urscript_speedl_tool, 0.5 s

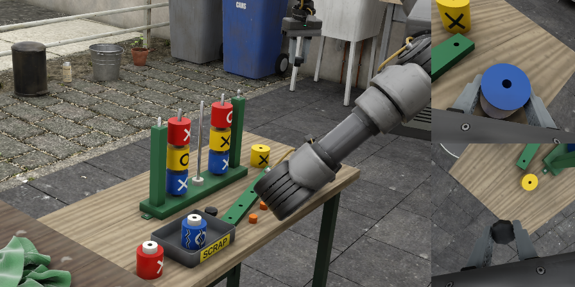R 276 455 1789, 0 100 0, -94 0 -35, 29. L 309 752 1589, -2 57 82, 100 0 3, 57. Base. Camera 783, 2 38 92, 100 -6 0

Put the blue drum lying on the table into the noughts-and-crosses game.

speedl(in_tool([0.000, 0.000, 0.000, 0.00, 0.00, 0.00]), a=5) # right
rq_move(213) # right
speedl(in_tool([0.112, -0.064, -0.101, 0.19, 0.00, -0.13]), a=5) # left
rq_move(150) # left
set_base([0.000, 0.000, 0.000])
